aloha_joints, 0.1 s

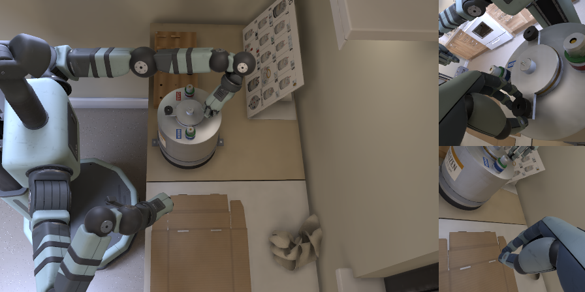R joints 159 78 68 133 78 -26 -60, 361 -265 1048, 0 0 -100, 83 56 0, 0, tips 13 37 104, 14 46 105, 5 37 57, -8 35 50. L joints 107 -6 38 14 -4 -116 -114, 558 48 1022, -1 0 -100, 79 62 0, 20, tips 9 -24 104, 22 -59 106, 3 -55 106, -8 -36 47. Torso joints 652. Base. Camera 372 -599 2264, 14 38 -91, 99 -14 9
[1.866, -0.109, 0.656, 0.253, -0.072, -2.018, -1.981, 0.25, 0.009, -0.024, 0.104, 0.022, -0.059, 0.106, 0.003, -0.055, 0.106, -0.008, -0.036, 0.047, 2.780, 1.361, 1.182, 2.319, 1.364, -0.456, -1.044, 0.00, 0.013, 0.037, 0.104, 0.014, 0.046, 0.105, 0.005, 0.037, 0.057, -0.008, 0.035, 0.050, 0.652, 0.000, 0.000, 0.000]

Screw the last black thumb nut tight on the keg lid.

[1.975, 0.019, 0.695, 0.553, -0.179, -1.810, -1.764, 0.27, 0.009, -0.023, 0.103, 0.022, -0.060, 0.105, 0.003, -0.056, 0.105, -0.008, -0.036, 0.047, 2.782, 1.357, 1.184, 2.318, 1.364, -0.459, -1.041, 0.01, 0.013, 0.039, 0.103, 0.014, 0.044, 0.104, 0.005, 0.037, 0.057, -0.008, 0.035, 0.050, 0.651, 0.000, 0.000, 0.000]
